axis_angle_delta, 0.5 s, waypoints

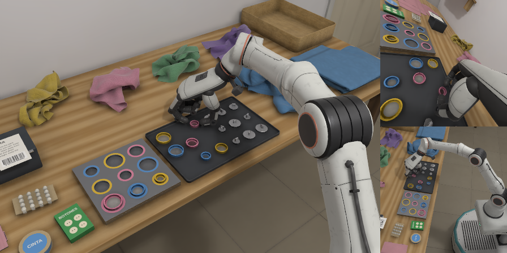R 703 -282 790, 0 1 -100, 83 55 1, 19, tips 25 38 155, 24 95 157, 9 62 105, -14 57 93, -30 55 84. Camera 138 383 1529, 50 -57 -65, -74 -67 2

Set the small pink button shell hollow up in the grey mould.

position: 0.0 0.0 -1.1; rotation: 0.12 0.42 -0.90 0.6; gripper: 1.4; thumb: 0.0 0.5 0.0; index: 0.1 -0.5 0.0; middle: 0.0 0.0 0.0; ring: 0.0 0.0 0.0; little: 0.1 0.0 0.0
